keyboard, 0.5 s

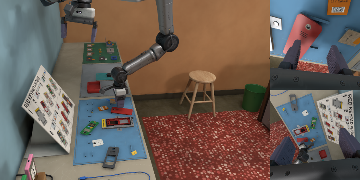R -199 254 872, -13 98 -15, -99 -13 -1, 94. L -73 726 1192, 1 100 0, -25 0 97, 57. Base. Camera 771, 1 48 88, 100 -2 0

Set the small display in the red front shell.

B -54 -46 2.9
